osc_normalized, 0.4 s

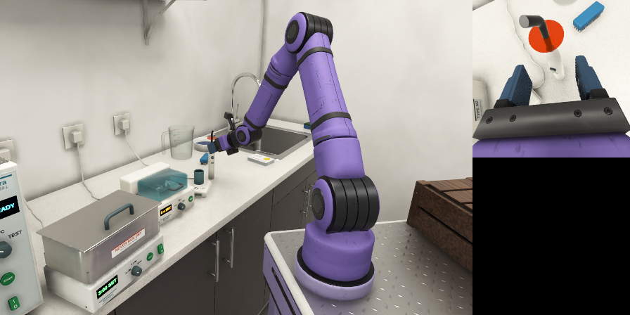R 408 -736 1062, 46 -73 -51, -85 -52 -2, 63. Camera 642 581 1522, -21 -91 -35, -98 21 4

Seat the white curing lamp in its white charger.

[0.099, -0.191, -0.128, -0.005, 0.009, -0.001, 0.15]
